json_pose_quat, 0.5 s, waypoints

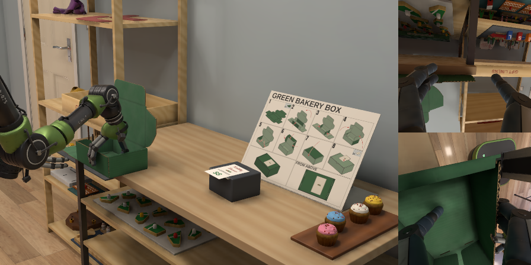R 535 -40 33, -26 11 -96, -96 9 27, 79, tips 0 -49 145, 12 48 147, -12 48 147. L 475 238 -20, 97 13 -22, -12 99 3, 100, tips 0 59 146, 12 -58 147, -12 -57 147. Base. Camera -259 -1477 614, 62 74 -28, 77 -64 1
{"right": {"position": [0.535, -0.040, 0.033], "rotation": [0.061, 0.660, -0.737, -0.131], "gripper": 0.079, "thumb": [0.000, -0.049, 0.145], "index": [0.012, 0.048, 0.147], "middle": [-0.012, 0.048, 0.147]}, "left": {"position": [0.475, 0.238, -0.020], "rotation": [0.624, -0.039, 0.779, 0.051], "gripper": 0.100, "thumb": [0.000, 0.059, 0.146], "index": [0.012, -0.058, 0.147], "middle": [-0.012, -0.057, 0.147]}, "base": [0.000, 0.000, 0.000]}

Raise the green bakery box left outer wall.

{"right": {"position": [0.534, -0.040, 0.017], "rotation": [0.080, 0.658, -0.733, -0.152], "gripper": 0.105, "thumb": [0.000, -0.073, 0.142]}, "left": {"position": [0.517, 0.236, 0.013], "rotation": [0.571, -0.001, 0.821, -0.008], "thumb": [0.000, 0.060, 0.146]}}
